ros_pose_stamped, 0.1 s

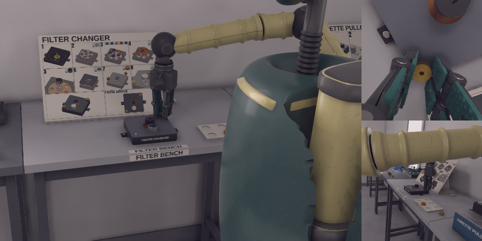R 698 -37 50, 0 0 -100, 84 55 0, 21. Base. Camera -641 756 717, 76 -50 -41, -53 -85 4
pose: {position: {x: 0.6978, y: -0.0373, z: 0.0505}, orientation: {x: 0.477, y: 0.879, z: -0.001, w: 0.002}}
gripper: {position: 0.0213}
base: {forward: 0.0000, left: 0.0000, turn_left: 0.000}

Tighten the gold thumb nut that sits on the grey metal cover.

pose: {position: {x: 0.6979, y: -0.0365, z: 0.0503}, orientation: {x: 0.656, y: 0.755, z: -0.002, w: 0.002}}
gripper: {position: 0.0136}
